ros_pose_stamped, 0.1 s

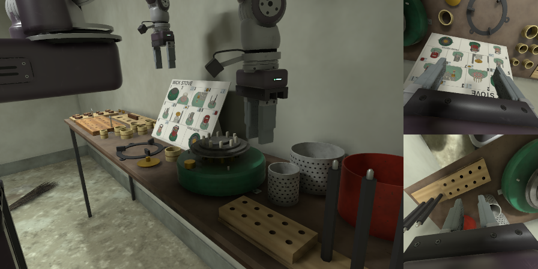R 333 -309 206, 0 1 -100, 24 97 1, 31. L 478 296 338, 0 0 -100, 0 100 0, 94. Base. Camera -36 -625 352, 57 77 -28, 80 -60 -6
right_pose: {position: {x: 0.3331, y: -0.3091, z: 0.2061}, orientation: {x: -0.119, y: -0.993, z: -0.006, w: 0.000}}
right_gripper: {position: 0.0307}
left_pose: {position: {x: 0.4779, y: 0.2957, z: 0.3379}, orientation: {x: 0.000, y: 1.000, z: -0.002, w: 0.002}}
left_gripper: {position: 0.0940}
base: {forward: 0.0000, left: 0.0000, turn_left: 0.000}

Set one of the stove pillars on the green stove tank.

right_pose: {position: {x: 0.3356, y: -0.3634, z: 0.2114}, orientation: {x: -0.076, y: -0.997, z: 0.000, w: 0.004}}
left_pose: {position: {x: 0.4777, y: 0.2955, z: 0.3381}, orientation: {x: 0.000, y: 1.000, z: -0.002, w: 0.002}}
base: {forward: -0.0001, left: 0.0000, turn_left: 0.000}
